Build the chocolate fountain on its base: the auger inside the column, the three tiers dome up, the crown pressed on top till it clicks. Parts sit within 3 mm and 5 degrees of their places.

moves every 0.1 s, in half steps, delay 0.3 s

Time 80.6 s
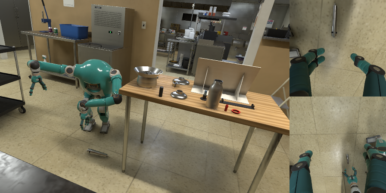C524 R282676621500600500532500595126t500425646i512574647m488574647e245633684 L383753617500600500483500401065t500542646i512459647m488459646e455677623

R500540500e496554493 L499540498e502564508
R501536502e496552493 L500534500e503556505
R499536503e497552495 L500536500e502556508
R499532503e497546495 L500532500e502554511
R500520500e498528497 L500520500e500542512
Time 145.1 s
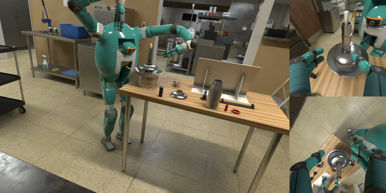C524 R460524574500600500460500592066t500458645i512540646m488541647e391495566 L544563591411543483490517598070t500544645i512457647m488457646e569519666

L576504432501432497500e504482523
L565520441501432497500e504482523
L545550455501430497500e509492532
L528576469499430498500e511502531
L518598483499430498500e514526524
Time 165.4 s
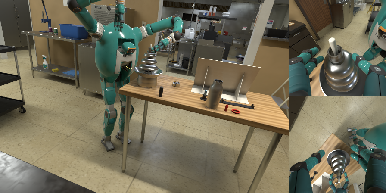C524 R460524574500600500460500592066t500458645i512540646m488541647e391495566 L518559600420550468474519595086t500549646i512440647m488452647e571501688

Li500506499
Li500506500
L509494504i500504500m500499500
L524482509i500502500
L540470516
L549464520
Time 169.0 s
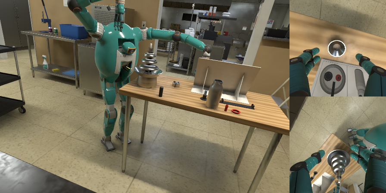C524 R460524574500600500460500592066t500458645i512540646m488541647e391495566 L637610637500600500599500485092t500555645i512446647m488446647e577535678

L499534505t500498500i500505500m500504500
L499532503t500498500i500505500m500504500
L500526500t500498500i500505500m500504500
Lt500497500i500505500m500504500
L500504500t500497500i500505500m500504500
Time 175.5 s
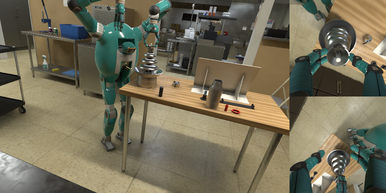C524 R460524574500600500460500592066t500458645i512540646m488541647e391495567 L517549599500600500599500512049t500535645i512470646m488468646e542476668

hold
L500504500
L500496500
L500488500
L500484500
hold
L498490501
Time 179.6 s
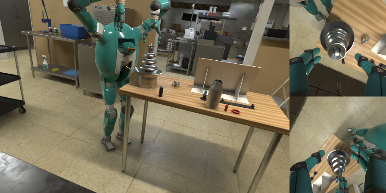C524 R460524574500600500460500592066t500458645i512540646m488541647e391495566 L518539600500600500599500512088t500553645i512448647m488448647e541473671

L576476539
L574472535
L570476533
L555484526
L536488518
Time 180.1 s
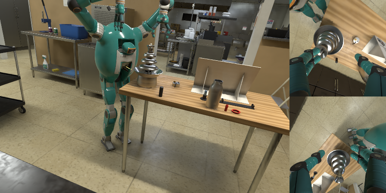C524 R460524574500600500460500592066t500458645i512540646m488541647e391495566 L537530609500600500599500512088t500553645i512448647m488448647e549474683

L518494508
L505498501
hold
hold
hold
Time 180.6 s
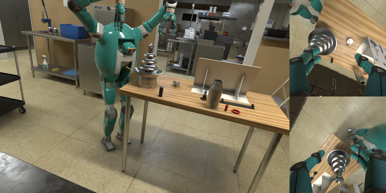C524 R460524574500600500460500592066t500458645i512540646m488541647e391495566 L546527613500600500599500512088t500553645i512448647m488448647e552476687

hold
hold
hold
hold
hold
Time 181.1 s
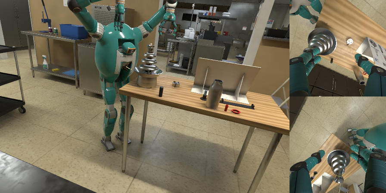C524 R460524574500600500460500592066t500458645i512540646m488541647e391495566 L546527613500600500599500512088t500553645i512448647m488448647e552476687

hold
hold
hold
hold
hold
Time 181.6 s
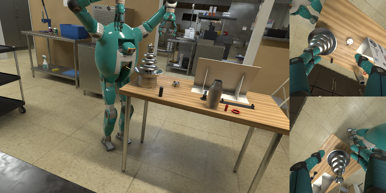C524 R460524574500600500460500592066t500458645i512540646m488541647e391495566 L546527613500600500599500512088t500553645i512448647m488448647e552476687

done
